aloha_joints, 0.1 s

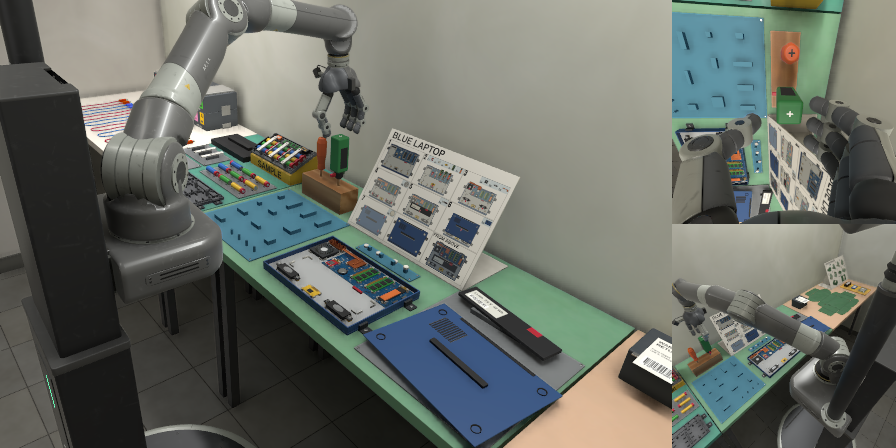R joints -44 54 -43 57 7 90 -19, 719 293 255, 7 0 -100, 100 1 7, 62, tips 0 -43 176, 30 42 178, 0 42 178, -30 41 178. Torso joints 784. Base. Camera -224 -868 737, 56 68 -47, 79 -61 5
[-0.775, 0.943, -0.754, 1.000, 0.125, 1.572, -0.326, 0.41, 0.000, -0.043, 0.176, 0.030, 0.042, 0.178, 0.000, 0.042, 0.178, -0.030, 0.041, 0.178, 0.784, 0.000, 0.000, 0.000]

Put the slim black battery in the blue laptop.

[-0.795, 0.928, -0.784, 1.045, 0.148, 1.559, -0.348, 0.40, 0.000, -0.043, 0.175, 0.030, 0.042, 0.178, 0.000, 0.041, 0.178, -0.030, 0.041, 0.178, 0.785, 0.000, 0.000, 0.000]
